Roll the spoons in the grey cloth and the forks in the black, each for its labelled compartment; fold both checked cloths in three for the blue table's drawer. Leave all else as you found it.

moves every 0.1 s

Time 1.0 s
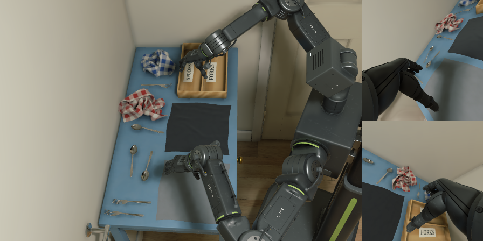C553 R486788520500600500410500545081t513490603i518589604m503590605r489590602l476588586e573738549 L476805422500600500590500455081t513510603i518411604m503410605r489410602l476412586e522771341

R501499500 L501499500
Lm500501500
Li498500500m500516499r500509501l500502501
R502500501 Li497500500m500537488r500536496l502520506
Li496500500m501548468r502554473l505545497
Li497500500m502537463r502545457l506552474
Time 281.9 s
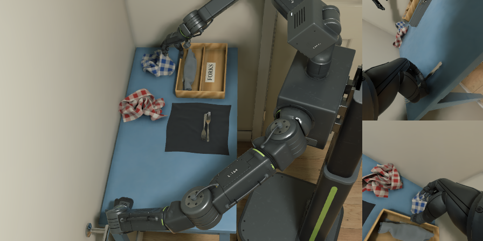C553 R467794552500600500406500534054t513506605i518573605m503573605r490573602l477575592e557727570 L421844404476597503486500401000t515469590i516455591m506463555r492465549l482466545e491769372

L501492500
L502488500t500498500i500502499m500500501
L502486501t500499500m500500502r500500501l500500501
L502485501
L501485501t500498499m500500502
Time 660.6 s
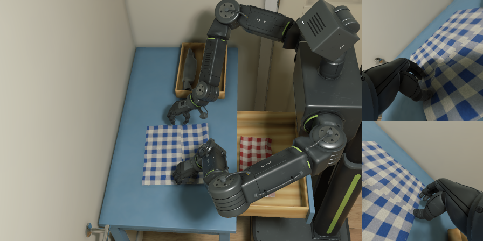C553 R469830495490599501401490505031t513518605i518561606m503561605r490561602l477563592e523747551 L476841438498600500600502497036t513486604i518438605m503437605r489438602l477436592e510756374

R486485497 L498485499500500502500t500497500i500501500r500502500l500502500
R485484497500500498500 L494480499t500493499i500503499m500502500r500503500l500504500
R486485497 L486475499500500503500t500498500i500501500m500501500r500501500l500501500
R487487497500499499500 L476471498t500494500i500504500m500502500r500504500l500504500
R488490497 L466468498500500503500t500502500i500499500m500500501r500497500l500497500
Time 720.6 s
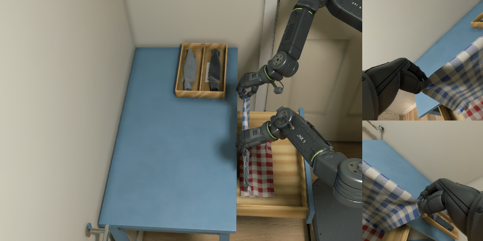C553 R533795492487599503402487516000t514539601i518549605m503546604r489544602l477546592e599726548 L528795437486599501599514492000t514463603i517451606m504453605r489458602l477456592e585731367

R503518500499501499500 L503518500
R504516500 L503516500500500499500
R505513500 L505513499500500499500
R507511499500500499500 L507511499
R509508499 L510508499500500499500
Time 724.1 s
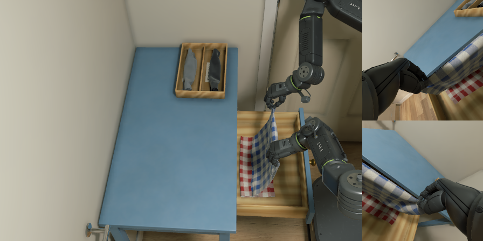C553 R560807490496600500402496517000t514539601i518549605m503546604r489544602l477546592e600731552 L555808435496600500600504492000t514463603i517451606m504453605r489458602l477456592e587737362

R514499499500500497500 L514499499500500497500
R513499499500500497500 L513500499500500497500
R511499499 L512500499
R509499499 L509500499
R506500500500500499500 L506500499500500499500
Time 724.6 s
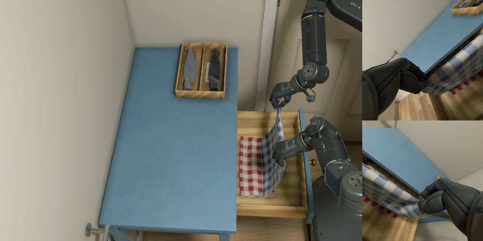C553 R565807489499600500401499517000t514539601i518549605m503546604r489544602l477546592e601730552 L560809434499600500600501492000t514463603i517451606m504453605r489458602l477456592e587737361

hold
hold
L501499500
hold
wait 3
R504502499499500499500 L504502500
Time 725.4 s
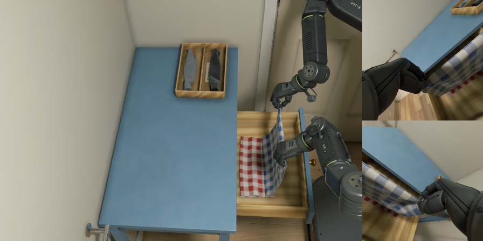C553 R565807489500600500401500517000t514539601i518549605m503546604r489544602l477546592e601730552 L561809434500600500600500491000t514463603i517451606m504453605r489458602l477456592e588737361

R508505499 L507504500499500499500
R512509499499500498500 L512508499499500498500
R515511499500500497500 L515511499499500497500e498503501
R517514499500500496500 L517514499500500496500e498506501
R518516499499500496500 L517516499500500496500e497506503
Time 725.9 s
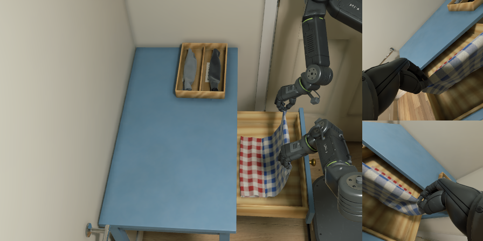C553 R570812489504600500402504517000t514539601i518549605m503546604r489544602l477546592e600732552 L566813434504600500600496491000t514463603i517451606m504453605r489458602l477456592e587739361

R517518499499500497500 L517518498500500496500
R516519499499500498500 L516519498
R514519499500500498500 L515519499
R512519498 L513519499
R511518499 L511518500
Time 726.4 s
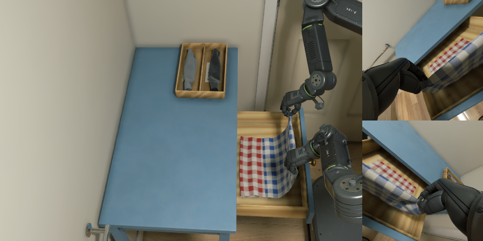C553 R576820488507600499402507517000t514539601i518549605m503546604r489544602l477546592e598738552 L572821433507600500599493491000t514463603i517451606m504453605r489458602l477456592e586744362

R510518499 L509518499
R508517499e495512496 L508518499
R507518499e495512496 L507517499
R505518500e495511494 L506518500
R504519500 L504518500
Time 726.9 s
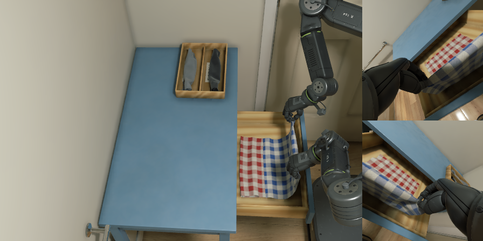C553 R579828488507600499402507517000t514539601i518549605m503546604r489544602l477546592e596743550 L574829433507600499599493492000t514463603i517451606m504453605r489458602l477456592e584750363

R504519500 L504519500
R504520500 L503520499
R503518500 L503519500e497510505
R503516500 L503517500
R503513500 L502513500
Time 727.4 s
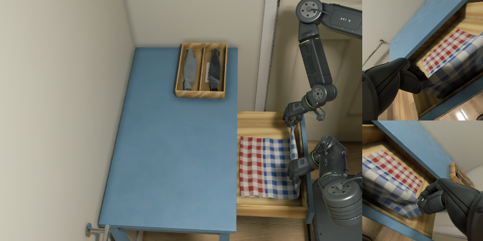C553 R580835488507600499402507517000t514539601i518549605m503546604r489544602l477546592e595749548 L575837433507600500599493492000t514463603i517451606m504453605r489458602l477456592e583755365

R502510500 L502509500
hold
hold
L501500500
hold
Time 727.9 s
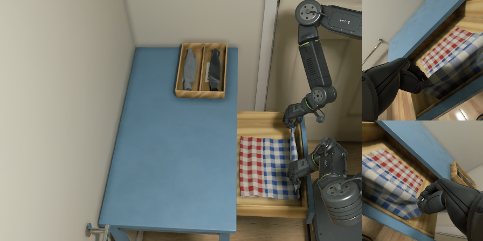C553 R580837488507600499402507517000t514539601i518549605m503546604r489544602l477546592e594751548 L575839433507600500599493492000t514463603i517451606m504453605r489458602l477456592e583756366

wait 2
R500503500 L500503500
R499506500500499500500 L499506500500500499500
R498511500500499499500 L498510500
R496513501500498499500 L496512500500500498500
R494515501499499498500 L494513500500500498500
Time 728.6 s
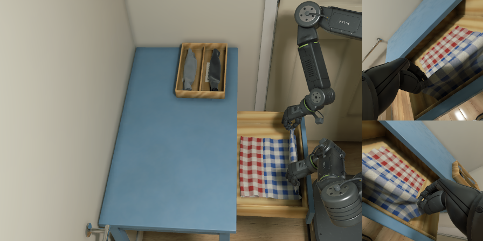C553 R579841488508600499402508516000t514539601i518549605m503546604r489544602l477546592e594753547 L575842433508600500599492491000t514463603i517451606m504453605r489458602l477456592e583758366

R492514501499499498500 L492514501499500497500
R489514501499500497500 L490513501499500497500
R487513501499500496500 L488513502500500497500
R485514502499500496500e501508501 L486513501500500496500
R485514502499500496500e503513503 L485513502500500496500e501510501
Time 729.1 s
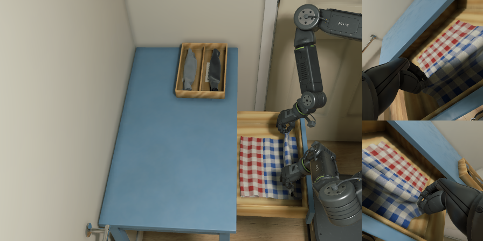C553 R574847488513599498402513515000t514539601i518549605m503546604r489544602l477546592e594755547 L570848433513599499599487492000t514463602i517451606m504453605r489458602l477456592e583760368

R484514502499500496500e503515502 L484513501500500495500
R484513502499500495500e503514502 L484514501500500495500
R483514501499500495500e503515502 L483514501500500495500
R482514502499500495500e501514498 L483514502499500495500
R482514502499500495500 L483513502499500494500
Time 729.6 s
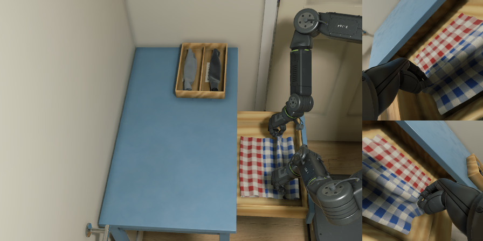C553 R567853489520598497403521515000t514539601i518549605m503546604r489544602l477546592e595761547 L563854434521598498597479492000t514463602i517451606m504453605r489458602l477456592e582763370

R482514502499500494500 L483513502499500494500
R483513501499500494500 L484512501500500494500
R484512501499500494500 L484512501500500495500
R486511501499500495500 L485511501500500495500
R486511502499500495500 L486511501499500494500
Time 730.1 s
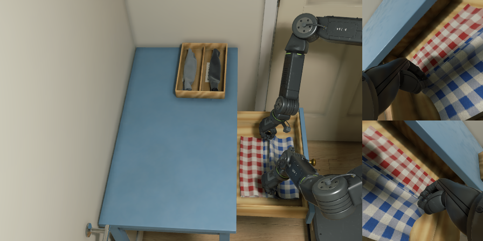C553 R560859489529595495406530515000t514539601i518549605m503546604r489544602l477546592e593764544 L556859434529596497595471492000t514463602i517451606m504453605r489458602l477456592e580764375

R486511502499500495500 L487510502499500494500
R486510502499500495500 L487509501499500495500
R486509501499500495500 L486509501500500495500e499512510
R486509501499500495500 L486508501500500495500e500514509
R487508501499500496500 L488507501500500496500
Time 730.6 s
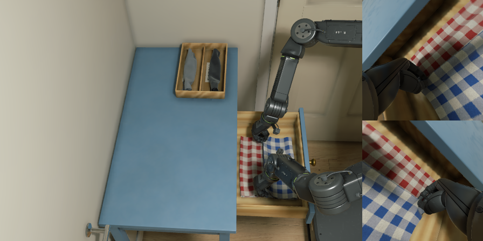C553 R554863490537593494408537514000t514540601i518549605m503546604r489544602l477546592e592766539 L550863435538593497592462492000t514463602i517451606m504453605r489458602l477456592e579768379

R490506501499500496500 L490506501500500497500
R494503501 L494503501500500498500
R497501501
hold
hold
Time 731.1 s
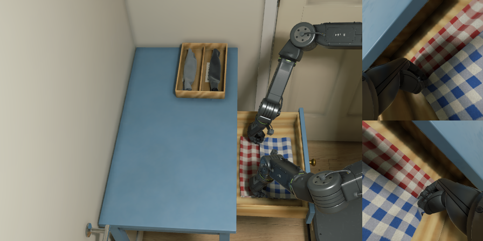C553 R551865490540591493410541514000t514540601i518549605m503546604r489544602l477546592e591768537 L548865435541591497591459492000t514463602i517451606m504453605r489458602l477456592e579770381

hold
Lt500490496i500510496m500504498r500499500
Lt500496499i500507498m500502499r500497501l500497500
Rt500506498i499492498l500501500 Lt499505501i500501499m500498500r500493501l500494500
Rt499499501i499496499m500501501r500503500l499503500 Lt498508502i499499499m500498500r500493500
Rt499492502i500499500m500503501r500505500l500505500 Lt498509502m499498500r500494500l500495500
Rt499490503i500501500m500504502r500506500l500505500 Li500498500l500496500
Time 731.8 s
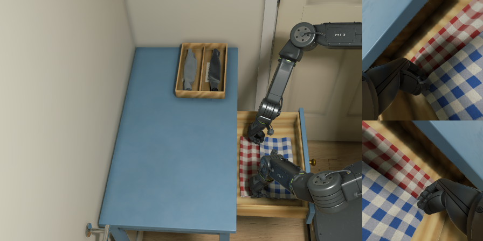C553 R551865490540591493410541514000t513536603i518549605m503548604r489548602l477549592e591768537 L548865435541591497591459492008t513471604i517451605m503450605r489450602l477450592e579770381

R500498500t499487502i500503500m500505501r500506500l500506500 L500499500t500505500i500497500m500497500r500496500l500495500
Rt500492502 L500498500t500502500
R500497500t500494500i500504500m500504500r500505500l500505500 Lt500503500i500496500m500496500r500496500l500496500
R500498500t500497500m500503500 L500497500m500497500l500497500
R500498500t500496500i500504500m500505500r500505500l500505500 Lt500504500i500495500m500496500r500496500l500496500
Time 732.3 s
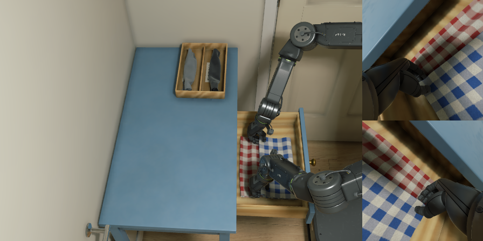C553 R551865490540591493410541514017t513525604i518554605m503554605r489555602l477556592e591767537 L547865435541591497591459492016t512475605i517446605m503446605r489445602l477444592e579769381

R500498500r500503500 L500497500m500497500
R500497500t500495500i500505500m500505500r500504500l500505500 L500497500t500505500i500496500m500496500r500496500l500496500
R500496500501500501500l500503500 L499497500500500501500i500497500m500497500r500497500l500496500
R499496500t500495500i500505500m500504500r500504500l500504500 L499496500t500505500i500496500m500495500r500496500l500495500
R499496500501500502500r500503500l500503500 L499496500500500502500r500496500
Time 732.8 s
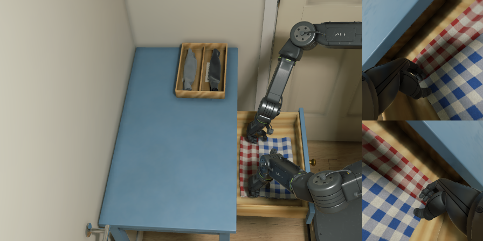C553 R550864490540592494409540514029t512519604i518560605m503560605r489560602l477562592e591767537 L547864435540592496591460492028t512481605i517440605m503440605r489440602l477438592e579769381

R500494500500500502500t500497500i500503500m500503500r500503500l500503500 L500494500500500502500t500504500i500497500m500497500l500497500
R500491500500500503500 L500491500500500503500m500498500r500498500
R501487500500500504500t500498500i500502500m500502500r500502500l500502500 L501486500500500505500i500498500m500498500r500498500l500498500
R501483500501500506500 L501483500501500506500
R502480500501500507500 L502480500501500507500
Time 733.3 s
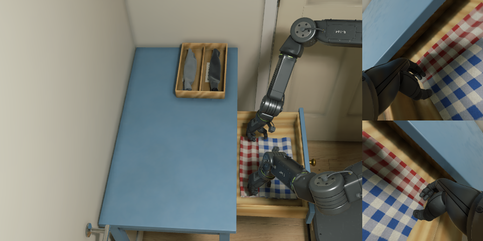C553 R550859490534594495407534514035t512516604i518563605m503563605r489563602l477565592e591764539 L546859435534594497594466492034t512484605i518437605m503437605r489437602l477435592e579766378

R503478500501500509500 L503478500501500508500
R505477500501500510500 L504476500501500510500e502487488
R506475499502500510500 L506476500501500511500e502487489
R507477499502500509500 L506477499501500510500
R506481499501500508500 L506481499501500508500
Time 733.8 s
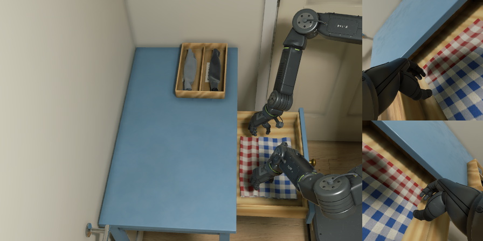C553 R551850490521598497403521515035t512516604i518563605m503563605r489563602l477565592e593758544 L547850435521598498597479492034t512484605i518437605m503437605r489436602l477435592e580761373

R505487499501500506500 L504487499
R502493500 L503493500500500503500
hold
hold
hold
R500505500500500501500 L500505500500500501500
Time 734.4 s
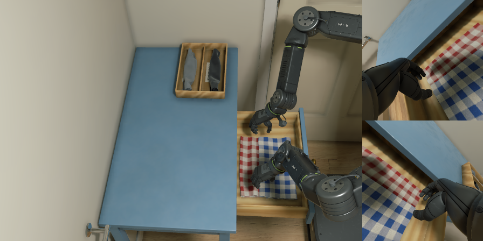C553 R552847490517599497403517515035t512516604i518563605m503563605r489563602l477565592e593757545 L548847435517599499598483492034t512484605i518437605m503437605r489436602l477435592e581760371

R499510500500500503500 L499511500500500503500
R497519500501499505500 L496520500500500505500
R496525501501499507500 L494525501501500507500
R496528501501499508500e499522491 L494528501501500508500
R496527501501499508500 L495527501501500508500
